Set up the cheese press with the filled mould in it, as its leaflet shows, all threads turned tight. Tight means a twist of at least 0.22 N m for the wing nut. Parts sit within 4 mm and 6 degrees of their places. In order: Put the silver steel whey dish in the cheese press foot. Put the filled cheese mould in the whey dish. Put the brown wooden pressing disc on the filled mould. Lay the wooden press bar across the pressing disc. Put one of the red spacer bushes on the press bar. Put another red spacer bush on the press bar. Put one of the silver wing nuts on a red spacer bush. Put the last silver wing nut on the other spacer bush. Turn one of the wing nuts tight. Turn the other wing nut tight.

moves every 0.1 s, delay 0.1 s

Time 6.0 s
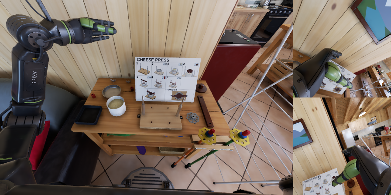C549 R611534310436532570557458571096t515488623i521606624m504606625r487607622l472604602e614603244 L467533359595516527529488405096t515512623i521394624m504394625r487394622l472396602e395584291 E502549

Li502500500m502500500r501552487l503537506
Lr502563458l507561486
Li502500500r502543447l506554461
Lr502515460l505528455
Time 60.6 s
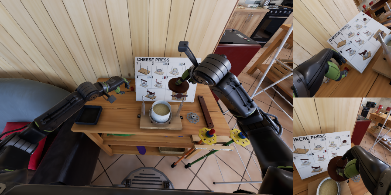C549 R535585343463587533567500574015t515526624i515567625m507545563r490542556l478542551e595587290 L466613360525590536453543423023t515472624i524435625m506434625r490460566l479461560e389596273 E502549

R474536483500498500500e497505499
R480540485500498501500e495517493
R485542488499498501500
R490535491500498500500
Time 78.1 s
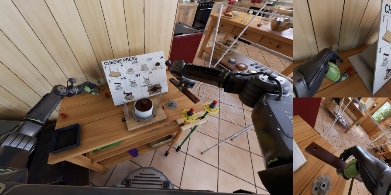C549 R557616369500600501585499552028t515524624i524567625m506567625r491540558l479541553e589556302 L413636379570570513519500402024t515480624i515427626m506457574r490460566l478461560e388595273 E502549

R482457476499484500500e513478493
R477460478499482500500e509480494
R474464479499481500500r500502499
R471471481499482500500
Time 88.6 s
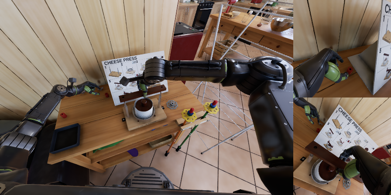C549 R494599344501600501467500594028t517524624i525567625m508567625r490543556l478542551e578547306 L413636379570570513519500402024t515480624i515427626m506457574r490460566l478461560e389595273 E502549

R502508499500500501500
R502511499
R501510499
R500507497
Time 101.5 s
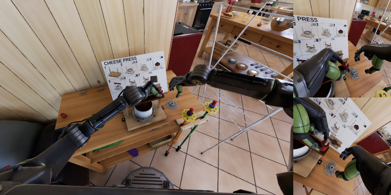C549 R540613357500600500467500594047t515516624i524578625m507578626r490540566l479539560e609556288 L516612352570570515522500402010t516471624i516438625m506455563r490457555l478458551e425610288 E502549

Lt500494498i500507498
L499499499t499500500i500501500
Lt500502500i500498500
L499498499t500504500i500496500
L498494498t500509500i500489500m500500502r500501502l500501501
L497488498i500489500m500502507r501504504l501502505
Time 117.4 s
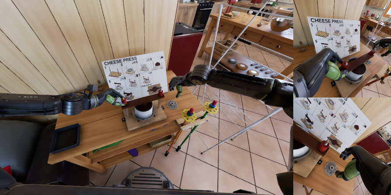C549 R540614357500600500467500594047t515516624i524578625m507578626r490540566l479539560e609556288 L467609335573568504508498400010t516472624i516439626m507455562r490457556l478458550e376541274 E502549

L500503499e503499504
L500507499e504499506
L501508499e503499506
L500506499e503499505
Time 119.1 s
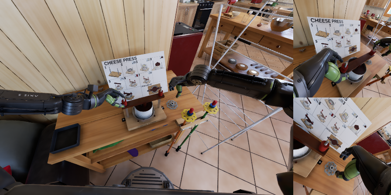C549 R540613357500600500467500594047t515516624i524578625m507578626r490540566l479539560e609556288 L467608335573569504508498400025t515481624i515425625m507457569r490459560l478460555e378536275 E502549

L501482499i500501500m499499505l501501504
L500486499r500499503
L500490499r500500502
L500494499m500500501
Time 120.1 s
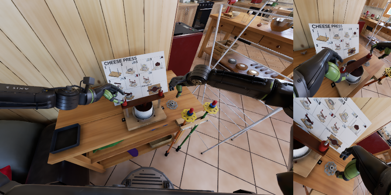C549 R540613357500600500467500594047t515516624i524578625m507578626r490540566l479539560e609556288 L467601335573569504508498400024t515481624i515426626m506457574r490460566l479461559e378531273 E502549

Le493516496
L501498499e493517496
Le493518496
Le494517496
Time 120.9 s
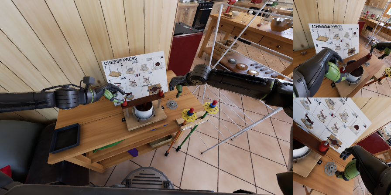C549 R540613357500600500467500594047t515516624i524578625m507578626r490540566l479539560e609556288 L467601335572569504508498400024t515481624i515426626m506457574r490460566l479461559e374541270 E502549

L500499499
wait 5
L497498501501499500500
L491497506502497501500
L481495512504496502500
L471493517506494504500
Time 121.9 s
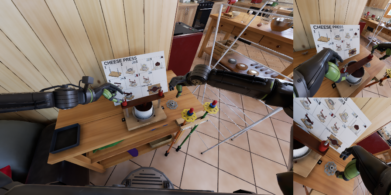C549 R540613357500600500467500594047t515516624i524578625m507578626r490540566l479539560e609556288 L464601337572569508511500401024t515481624i515426626m506457574r490460566l479461559e373541268 E502549

L461491521508491505500
L451490523509489506500
L441489525510488507500
L433489524510486507500
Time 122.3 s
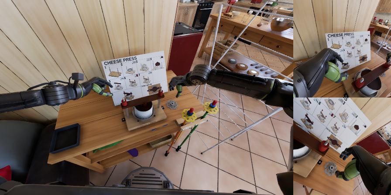C549 R540613357500600500467500594047t515516624i524578625m507578626r490540566l479539560e609556288 L445597347564573525524513404024t515481624i515426626m506457574r490460566l479461559e368544258 E502549

L426489521509485507500e491512469
L421492516509484507500e493517469
L419496511508483507500
L420504504507482506500
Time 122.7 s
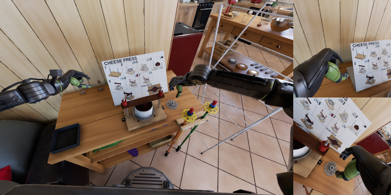C549 R540613357500600500467500594047t515516624i524578625m507578626r490540566l479539560e609556288 L412594357547574548542529414024t515481624i515426626m506457574r490460566l479461559e365553244 E502549

L424512500505483506500e500538474
L431522497503484505500e504546481
L443530497501486503500e508549487
L456538498500488501500e512550494
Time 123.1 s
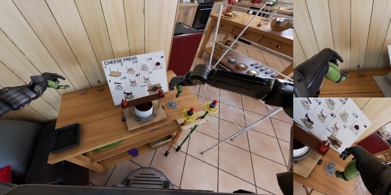C549 R540613358500600500467500594047t515516624i524578625m507578626r490540566l479539560e609556288 L379602358528573562559538429024t515481624i515426626m506457574r490460566l479461559e367571236 E502549

L469542502499489499500e516551502
L480539507498490497500e521553510
L489534513498490494500e525550517
L496530518499490492500e527545524
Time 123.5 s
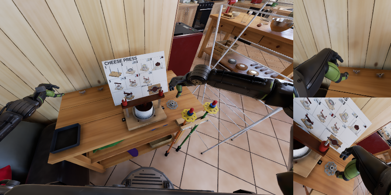C549 R541613358501600500467500594047t515516624i524578625m507578626r490540566l479539560e609556288 L366620360521574564571534438024t515481624i515426626m506457574r490460566l479461559e375592239 E502549

L505526522499491490500e529539529
L515524525497493489500e531533533
L524520528497496489500e532526535
L532517529497498490500e531521535
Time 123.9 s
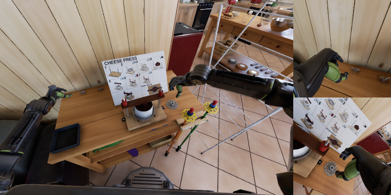C549 R540613357501600500467500594047t515516624i524578625m507578626r490540566l479539560e609556288 L370632371525573564581520445024t515481624i515426626m506457574r490460566l479461559e388607253 E502549

L536512528497500491500e529515534
L537507527497502493500e527510532
L535503524498503494500e525506529
L533501520498503494500e522503524
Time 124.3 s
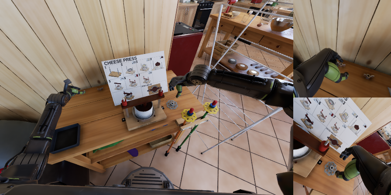C549 R540613357500600500467500594047t515516624i524578625m507578626r490540566l479539560e609556288 L385637383535572560582507444024t515481624i515426626m506457574r490460566l479461559e400612266 E502549

L529499516499503496500e517501520
L522498512499502497500e513500515
L514498507499501498500
L506498503
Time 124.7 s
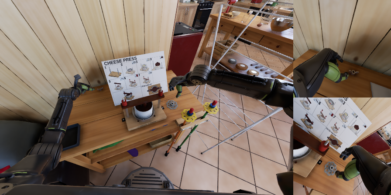C549 R540614357500600500467500594047t515516624i524578625m507578626r490540566l479539560e609556287 L397638390542571557581500441024t515481624i515426626m506457574r490460566l479461559e405612272 E502549

hold
L500498499
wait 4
L500498498
hold
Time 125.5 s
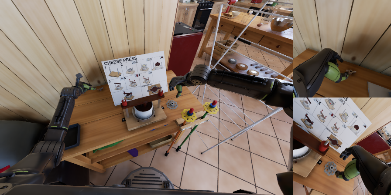C549 R540613357500600500467500594047t515516624i524578625m507578626r490540566l479539560e609556288 L397638390542571557580500441024t515481624i515426626m506457574r490460566l479461559e405612272 E502549

hold
hold
L505504504500503500500t500498500i500503500
L510510509500507500500t500493499i500507499m500500499r500499499l500499499
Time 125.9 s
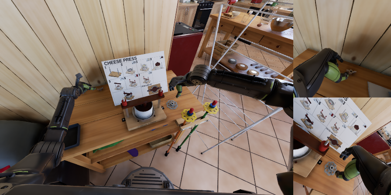C549 R540613357500600500467500594047t515516624i524578625m507578626r490540566l479539560e609556288 L398638391543571556579500439024t515480624i515426626m506457574r490460566l479461559e405612273 E502549

L514516513500510500500t500498500i500502500m500499500r500499500l500499500
L514519514501510500500t500493499i500507499m500500499r500500499l500500499
L511517511501506500500t500500501i500501500m500500501r500500501l500500501
L507514507500503500500t500494499i501507498m500500499r500500499l500500499
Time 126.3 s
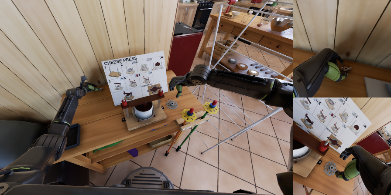C549 R540614357500600500467500594047t515516624i524578625m507578626r490540566l479539560e609556287 L404646396550570550571500430015t515474624i515432625m506457573r490460565l479461559e407608279 E502549

L505511503t500502501i500497501m500500501r500500501l500500501
L503508501i499497501
L502503500i499496501
hold
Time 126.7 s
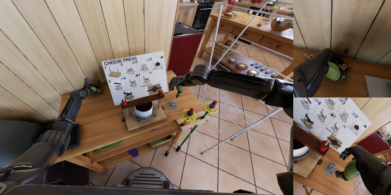C549 R540613357500600500467500594047t515516624i524578625m507578626r490540566l479539560e609556287 L405650398551571550570500429018t515476625i515430626m506457574r490460566l478461559e409608281 E502549

hold
L501499499t500494500i500505500
L501500499
L501500499t500494500i500505500
L501500499t499495500i500506500
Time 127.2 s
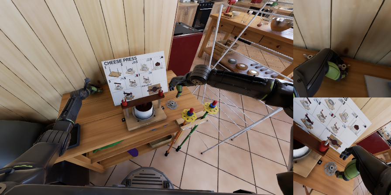C549 R540613357500600500467500594047t515516624i524578625m507578626r490540566l479539560e609556287 L405651398551571550570500429011t516471625i515434626m506457574r490460566l478461560e409608281 E502549

L500500499t499495500i500505500
L500501499t499495500i500506500
Lt499494500i501506500
L500502499t499495499i501504499
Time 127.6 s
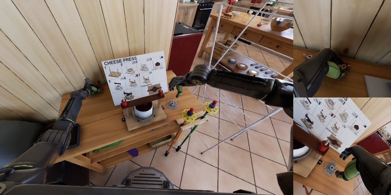C549 R540613357500600500467500594047t515516624i524578625m507578626r490540566l479539560e609556288 L405651398551570550570500429006t516468625i515439626m506457574r490460566l478461560e409608282 E502549

Lt500490496i502509496m500500498r500500498l501500498
L501501499t500485494i502514494m500500497r500500497
L501498499t499484494l501500497
L501493499m500500497r500500497
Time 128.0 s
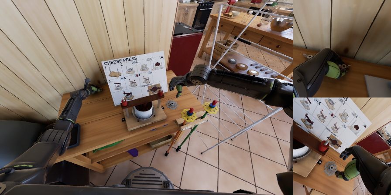C549 R540614357500600500467500594047t515516624i524578625m507578626r490540566l479539560e609556288 L405651398551570549570499429004t517467624i516440625m506456572r490460564l479461558e409608282 E502549

L501487497t499488496i502511496m500500497r500500497l501500497
L503482492t500492498i501507498m500500497
L510478481501503500500t501494499i501506499m500500497r500500497l500500498
L517475469500505500500m500500497l500499498
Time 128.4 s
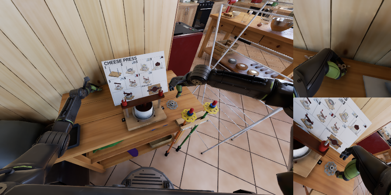C549 R540613357500600500467500594047t515516624i524578625m507578626r490540566l479539560e609556287 L406646396551571549570500429004t515467624i516440625m506456569r491460561l480461555e407610277 E502549

L520474463500506500500t502492498i501508498m500500497r499499498
L520473462500507500500t502490497i501510497m500500497r499499498l500499498
L521473462500508500500t502489496i502511496m500500497
L521474463500509500500t502487496i502512496r500499498
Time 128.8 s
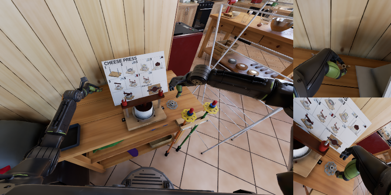C549 R540613357500600500467500594047t515516624i524578625m507578626r490540566l479539560e609556288 L415635381554571545563500423004t515466624i515439626m506456565r490459558l479460553e400614263 E502549

L522474464500511499500t501486495i502514495m500499498l500499499
L524473465500512499500t502485495
L530474470500514500500r500499499
L535476476500515500500t502486496
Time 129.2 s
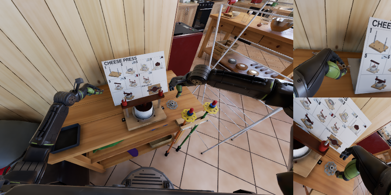C549 R540613357500600500467500594047t515516624i524578625m507578626r490540566l479539560e609556288 L425624365561571536551500414004t515466624i516440625m506455563r490458557l478459551e393612254 E502549

L540479483500514500500r500499499
L544481489500513500500
L547483492500511499500t502488496i502512496
L548484494500509499500t502486496i502513496
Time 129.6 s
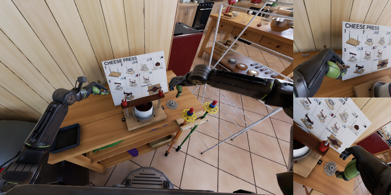C549 R540613357500600500467500594047t515516624i524578625m507578626r490540566l479539560e609556288 L443616359567571523533500406004t516466624i516440625m506455563r490457556l478459551e394611258 E502549

L548485495500508500500t502488496i502512496
L547485495500507500500t501492498i501508498
L547486495500506500500t501494498i501507498
L547486494500506500500m500500501r500500501l500500501
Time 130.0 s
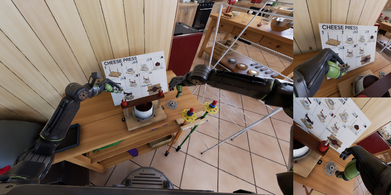C549 R540614357500600500467500594047t515516624i524578625m507578626r490540566l479539560e609556288 L463610356569571516522500403004t516466624i515439626m506455563r490457556l478459551e402613268 E502549

L548486494500505500500
L547486494500505500500i501507498m500501502
L547486494500504500500
L547486494500504499500
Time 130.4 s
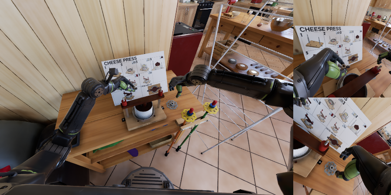C549 R540613357500600500467500594047t515516624i524578625m507578626r490540566l479539560e609556288 L484604354570571510515500401004t516467624i515439626m507456564r490458557l478459552e414614278 E502549

L547485493500504499500
L545486493501504500500e529495521
L537488494501503500500e524494517
L525492496500502500500
